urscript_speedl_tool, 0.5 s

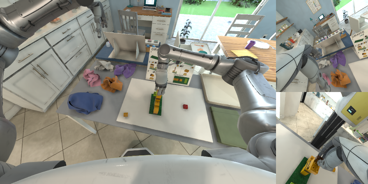R 146 507 377, 0 100 -4, -17 -4 -98, 10, tips 17 39 134, 26 64 135, 6 64 135, -11 46 60. L -180 208 547, 0 100 0, 6 0 -100, 104, tips 9 10 133, 25 -112 135, 6 -113 135, -11 -113 131. Base. Camera 723, 0 81 59, 100 0 0

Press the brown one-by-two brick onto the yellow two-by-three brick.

speedl(in_tool([0.002, 0.001, 0.026, 0.00, 0.00, 0.00]), a=5) # right
rq_move(255) # right
set_thumb([-0.002, 0.000, 0.000]) # right
set_index([0.000, 0.000, 0.000]) # right
set_middle([0.000, 0.000, 0.000]) # right
set_ring([0.000, 0.000, 0.000]) # right
speedl(in_tool([0.000, 0.000, 0.000, 0.00, 0.00, 0.00]), a=5) # left
rq_move(0) # left
set_thumb([0.000, 0.000, 0.000]) # left
set_index([0.000, 0.000, 0.000]) # left
set_middle([0.000, 0.000, 0.000]) # left
set_ring([0.000, 0.000, 0.000]) # left
set_base([0.000, 0.000, 0.000])
